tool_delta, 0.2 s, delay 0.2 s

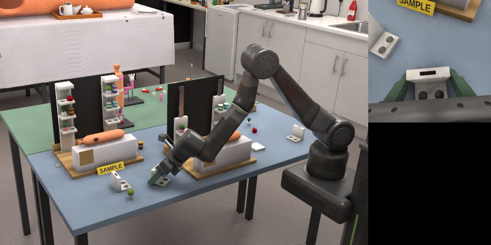R -78 826 1378, -53 80 28, 46 0 89, 72. Base. Camera 1607, 1 40 92, 100 -3 0

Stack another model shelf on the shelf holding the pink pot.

R500500500500500500477 B500500500
